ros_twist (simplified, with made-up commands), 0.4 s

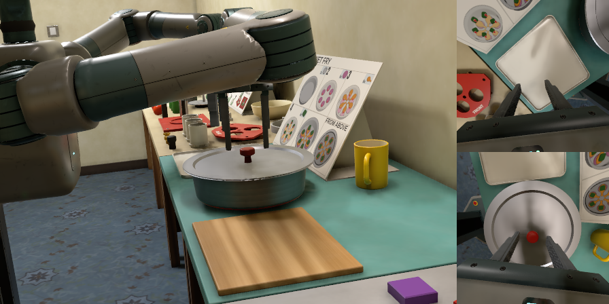R 500 0 116, 0 0 -100, 97 -26 0, 72. L 500 347 112, 0 0 -100, -51 -86 0, 64. Base. Camera 244 -1159 391, 17 96 -24, 98 -20 -7

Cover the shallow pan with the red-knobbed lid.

right_twist: {linear: {x: 0.001, y: 0.000, z: 0.126}, angular: {x: -0.01, y: 0.00, z: 0.00}}
right_gripper: {position: 0.072}
left_twist: {linear: {x: 0.000, y: 0.000, z: 0.000}, angular: {x: 0.00, y: 0.00, z: 0.00}}
left_gripper: {position: 0.064}
cmd_vel: {linear: {x: 0.000, y: 0.000}, angular: {z: 0.000}}
